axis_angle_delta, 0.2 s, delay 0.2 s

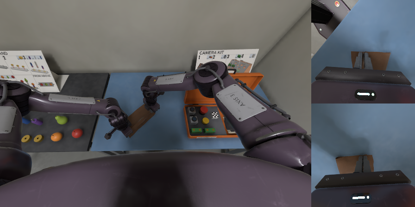R 497 7 14, 0 0 -100, -75 -66 0, 2. L 351 169 14, 0 0 -100, 76 65 0, 6. Base. Head -3 58. Camera 125 -1 722, 52 -3 -85, -5 -100 0

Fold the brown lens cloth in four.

right position: -0.5 -0.5 -0.1; gripper: 2.4
left position: -0.5 -0.5 -0.1; rotation: 0.17 0.99 0.04 0.1; gripper: 2.4
base: 0.0 0.0 0.0
head: 0.0 -0.1
